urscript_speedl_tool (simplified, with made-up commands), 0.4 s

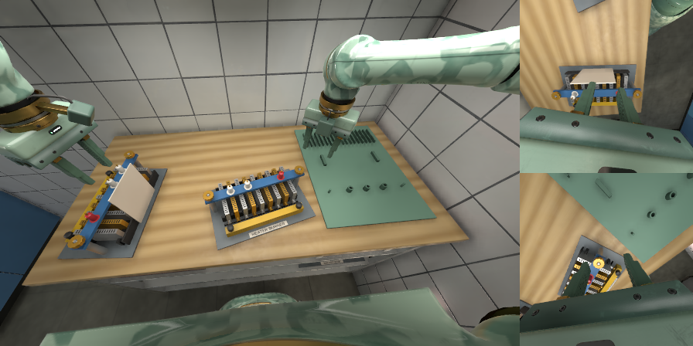R 161 338 346, 0 100 0, 87 0 -49, 60. L -340 280 223, 1 100 0, -24 0 -97, 38. Base. Camera 518, 0 79 61, 100 0 0

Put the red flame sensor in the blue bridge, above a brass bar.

right: speedl(in_tool([0.107, 0.094, -0.057, 0.00, 0.00, 0.00]), a=5)
right: rq_move(116)
left: speedl(in_tool([0.000, 0.000, 0.000, 0.00, 0.00, 0.00]), a=5)
left: rq_move(168)
set_base([0.000, 0.000, 0.000])
